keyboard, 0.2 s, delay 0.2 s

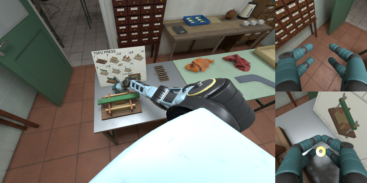R -187 723 533, -63 72 29, 42 0 91, 0, tips 19 -6 130, 19 7 130, -19 17 131, -19 -18 131. L -626 359 -51, -61 62 50, 64 0 77, 34, tips 19 25 131, 19 -25 131, -19 -25 131, -19 25 131. Base. Head -42 55. Camera 758, 0 82 57, 100 0 0

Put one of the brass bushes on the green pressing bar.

R> a13 r48 s28 L> d1 x1
